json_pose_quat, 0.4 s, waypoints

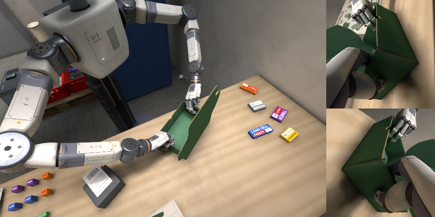R 527 -169 44, 50 17 -85, -2 98 19, 3, tips 15 41 122, 22 58 125, 5 59 124, -10 43 56, -22 42 51. L 539 87 44, 48 -26 -84, 5 96 -27, 3, tips 14 -49 121, 24 -66 124, 5 -68 125, -10 -43 56, -22 -41 51. Base. Camera 716 -387 726, -39 46 -79, 84 53 -11
{"right": {"position": [0.527, -0.169, 0.044], "rotation": [0.259, 0.015, 0.961, 0.094], "gripper": 0.003, "thumb": [0.015, 0.041, 0.122], "index": [0.022, 0.058, 0.125], "middle": [0.005, 0.059, 0.124], "ring": [-0.010, 0.043, 0.056], "little": [-0.022, 0.042, 0.051]}, "left": {"position": [0.539, 0.087, 0.044], "rotation": [0.251, -0.011, 0.958, -0.136], "gripper": 0.003, "thumb": [0.014, -0.049, 0.121], "index": [0.024, -0.066, 0.124], "middle": [0.005, -0.068, 0.125], "ring": [-0.010, -0.043, 0.056], "little": [-0.022, -0.041, 0.051]}, "base": [0.000, 0.000, 0.000]}

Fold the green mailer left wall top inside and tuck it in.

{"right": {"position": [0.527, -0.172, 0.039], "rotation": [0.256, 0.020, 0.962, 0.096], "gripper": 0.000, "thumb": [0.027, 0.075, 0.102], "index": [0.019, 0.031, 0.110], "middle": [0.005, 0.037, 0.111], "ring": [-0.011, 0.043, 0.057]}, "left": {"position": [0.539, 0.082, 0.045], "rotation": [0.255, -0.007, 0.959, -0.124], "gripper": 0.000, "thumb": [0.021, -0.082, 0.099], "index": [0.022, -0.049, 0.118], "middle": [0.005, -0.047, 0.116], "little": [-0.021, -0.041, 0.052]}}
